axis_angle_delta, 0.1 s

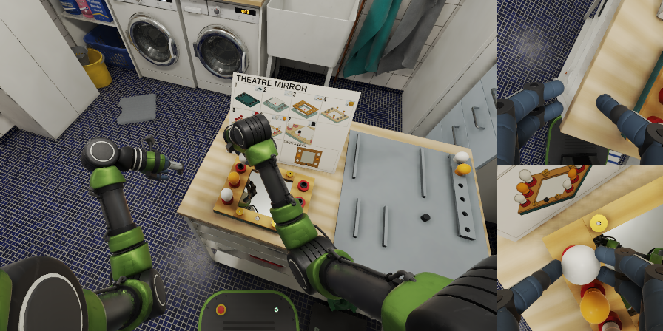R 577 17 111, 15 -14 -98, -65 -76 1, 30, tips 0 -25 145, 12 22 146, -12 23 147. L 509 250 111, 28 -19 -94, 5 -98 21, 32, tips 0 25 146, 12 -24 147, -12 -24 146. Base. Head 0 57. Camera 103 2 792, 54 0 -84, 0 -100 0

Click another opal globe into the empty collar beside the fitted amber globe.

right position: 0.1 1.8 -1.4; rotation: 0.65 -0.15 0.75 0.3; gripper: 1.5; thumb: 0.0 0.7 -0.2; index: 0.0 -0.6 -0.2; middle: 0.0 -0.8 -0.3
left position: 0.0 0.0 0.0; gripper: 3.2; thumb: 0.0 0.0 0.0; index: 0.0 0.0 0.0; middle: 0.0 0.0 0.0
